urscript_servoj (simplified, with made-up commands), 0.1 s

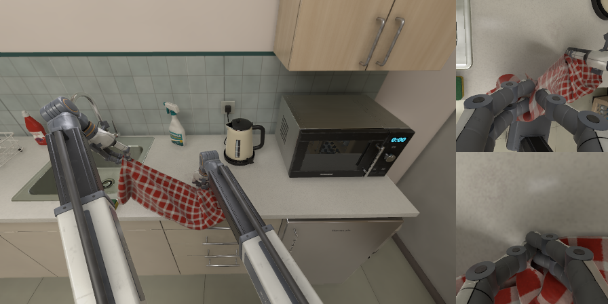R joints -32 87 241 7 -66 111, 665 250 23, 23 28 -93, 19 -95 -24, 0, tips 0 -4 146, 12 1 147, -12 8 146. L joints 43 110 180 26 -107 66, 535 482 274, 29 -29 -91, 12 -93 34, 1, tips 0 12 146, 12 -5 147, -12 -6 147. Torso joints 691. Camera 45 15 763, 76 13 -63, 16 -99 0
right: servoj([-0.5606, 1.5100, 0.241, 0.1293, -1.1572, 1.9349])
right: rq_move(255)
right: set_thumb([0.000, -0.004, 0.146])
right: set_index([0.012, 0.001, 0.147])
right: set_middle([-0.012, 0.008, 0.146])
left: servoj([0.7475, 1.9213, 0.180, 0.4474, -1.8741, 1.1455])
left: rq_move(253)
left: set_thumb([0.000, 0.012, 0.146])
left: set_index([0.012, -0.005, 0.147])
left: set_middle([-0.012, -0.006, 0.147])
set_torso([0.691])

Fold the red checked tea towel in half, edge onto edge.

right: servoj([-0.5609, 1.5051, 0.241, 0.1294, -1.1530, 1.9346])
right: set_thumb([0.000, 0.008, 0.140])
right: set_index([0.012, -0.008, 0.143])
right: set_middle([-0.012, 0.000, 0.143])
left: servoj([0.7621, 1.9366, 0.190, 0.4795, -1.8968, 1.1526])
left: rq_move(255)
left: set_thumb([0.000, 0.005, 0.143])
left: set_index([0.012, -0.001, 0.145])
left: set_middle([-0.012, -0.001, 0.145])
